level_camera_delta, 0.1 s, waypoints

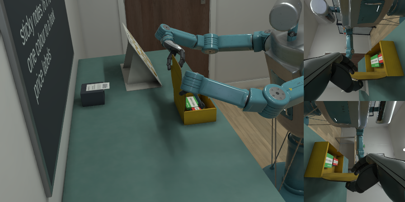R 65 586 1479, -27 67 -69, 79 -26 -56, 33, tips 15 23 124, 21 71 125, 4 71 126. L 96 587 1231, -43 67 60, -62 26 -74, 33, tips 15 -23 124, 21 -71 125, 4 -71 125. Base. Camera 1582, -3 46 89, 100 6 0

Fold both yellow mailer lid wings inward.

R501501498501513495499t500500500i500499500m500499500 L501502502501487495501t500500500i500500500m500499500 B501500500
